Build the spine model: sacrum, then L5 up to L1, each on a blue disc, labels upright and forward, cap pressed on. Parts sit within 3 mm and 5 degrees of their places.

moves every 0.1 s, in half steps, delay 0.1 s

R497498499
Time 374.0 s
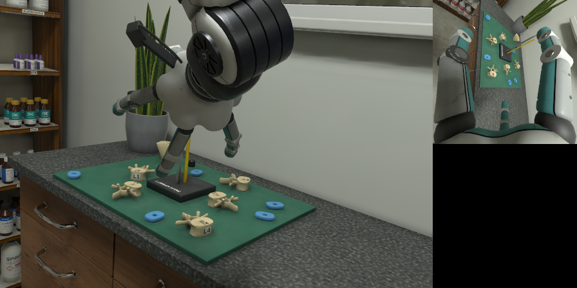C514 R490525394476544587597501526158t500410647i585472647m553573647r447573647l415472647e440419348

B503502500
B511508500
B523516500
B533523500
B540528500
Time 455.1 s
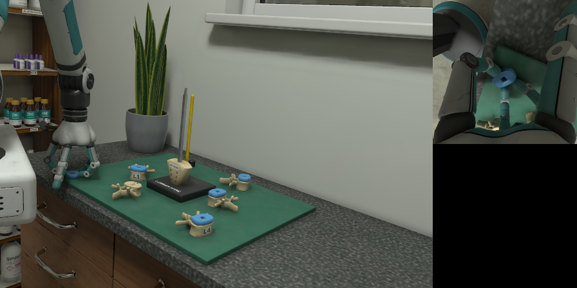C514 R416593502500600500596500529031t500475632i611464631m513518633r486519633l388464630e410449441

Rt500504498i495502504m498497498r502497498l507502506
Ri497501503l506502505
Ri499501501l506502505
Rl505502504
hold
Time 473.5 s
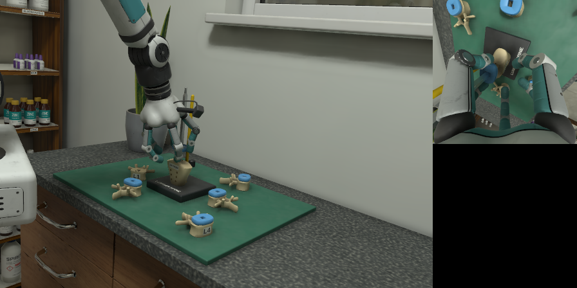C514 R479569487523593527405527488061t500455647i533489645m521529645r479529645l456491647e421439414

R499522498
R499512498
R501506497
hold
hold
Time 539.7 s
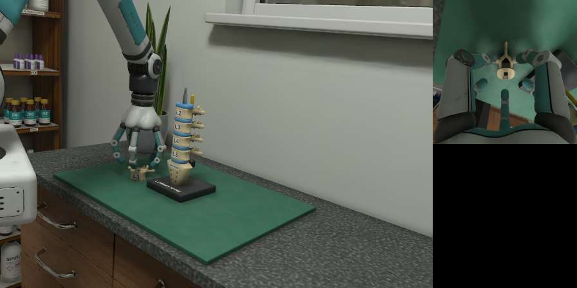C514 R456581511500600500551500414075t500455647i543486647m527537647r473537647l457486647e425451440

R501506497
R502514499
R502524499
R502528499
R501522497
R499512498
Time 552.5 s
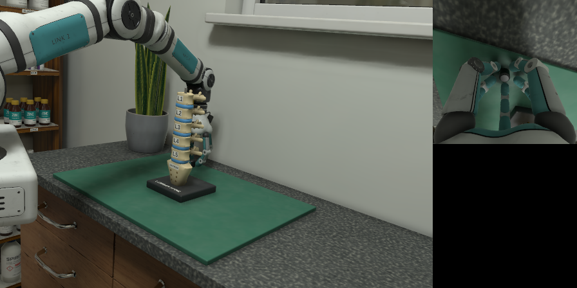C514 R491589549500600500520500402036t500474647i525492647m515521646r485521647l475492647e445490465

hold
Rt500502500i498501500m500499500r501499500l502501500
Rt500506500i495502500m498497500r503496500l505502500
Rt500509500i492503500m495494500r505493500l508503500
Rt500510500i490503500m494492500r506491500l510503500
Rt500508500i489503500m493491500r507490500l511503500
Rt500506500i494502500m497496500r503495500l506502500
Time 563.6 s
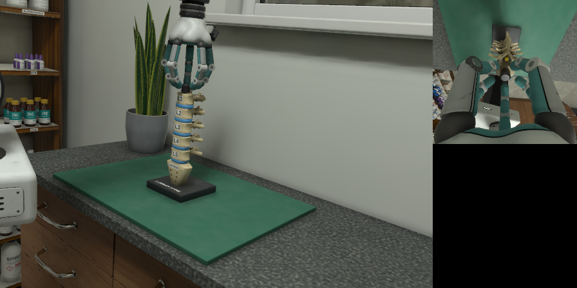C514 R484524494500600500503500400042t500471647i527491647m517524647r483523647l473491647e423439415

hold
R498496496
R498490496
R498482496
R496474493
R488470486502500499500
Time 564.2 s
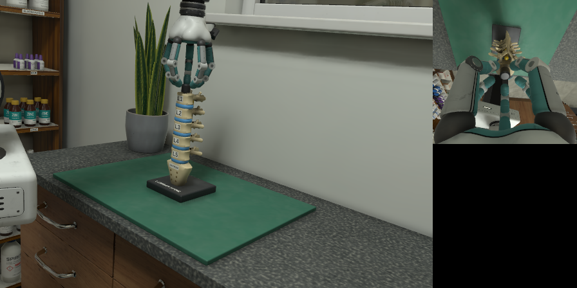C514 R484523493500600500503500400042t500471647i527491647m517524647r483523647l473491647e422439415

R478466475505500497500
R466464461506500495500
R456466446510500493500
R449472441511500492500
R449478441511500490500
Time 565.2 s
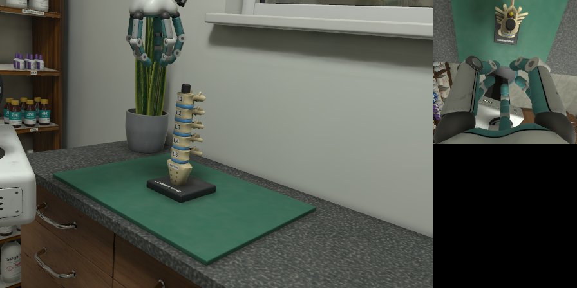C514 R468511475511598514503513401042t500471647i527491647m517524647r483523647l473491647e400435386

hold
hold
hold
hold
hold
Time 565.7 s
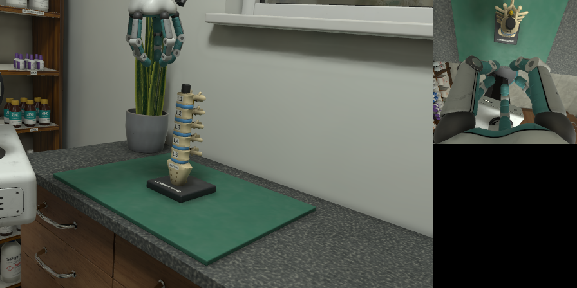C514 R468511475511598513503513401042t500471647i527491647m517524647r483523647l473491647e400435386

hold
hold
hold
hold
hold
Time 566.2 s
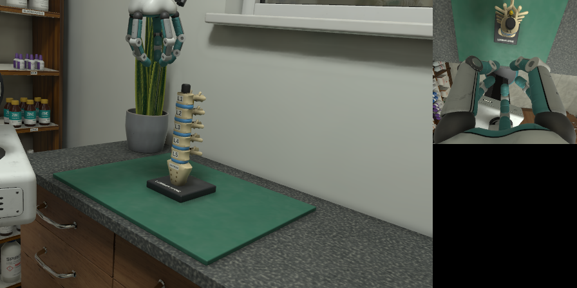C514 R468511475511598513503513401042t500471647i527491647m517524647r483523647l473491647e400435386

done
